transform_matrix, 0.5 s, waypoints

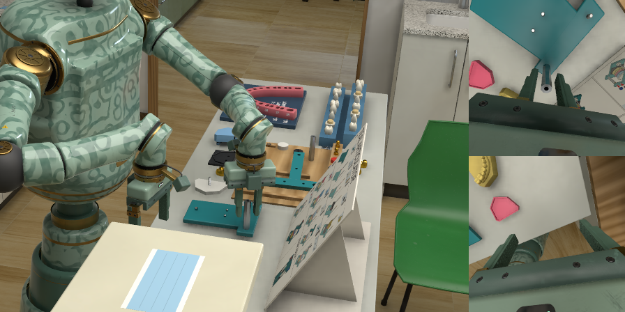R 381 -279 121, 0 0 -100, 0 -100 0, 110. L 501 -27 65, 0 0 -100, 80 60 0, 31. Base. Camera 1062 -1510 974, -34 83 -44, 92 40 4
right matrix: 1.000 0.000 -0.001 0.381 0.000 -1.000 0.000 -0.279 -0.001 0.000 -1.000 0.121; gripper: 0.110
left matrix: -0.601 0.800 -0.002 0.501 0.800 0.601 0.002 -0.027 0.003 -0.001 -1.000 0.065; gripper: 0.031
base: 0.000 0.000 0.000

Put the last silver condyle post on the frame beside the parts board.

right matrix: 1.000 0.000 0.000 0.381 0.000 -1.000 0.001 -0.279 0.000 -0.001 -1.000 0.121
left matrix: -0.841 0.540 0.001 0.503 0.540 0.841 0.000 0.034 -0.001 0.000 -1.000 0.156
